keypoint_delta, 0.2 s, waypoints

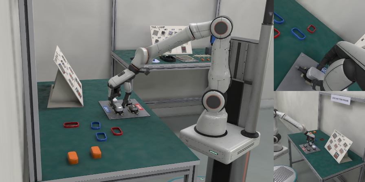R -71 613 1633, -1 100 2, -96 0 -27, 16, tips 21 40 176, 23 91 178, 9 64 89, -14 61 79, -31 59 72. Base. Camera 1459, 1 31 95, 100 -4 0

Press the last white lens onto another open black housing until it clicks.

R500501500508499503492499498t500492500i500506500m500499502r500499502l500499502 B500501500
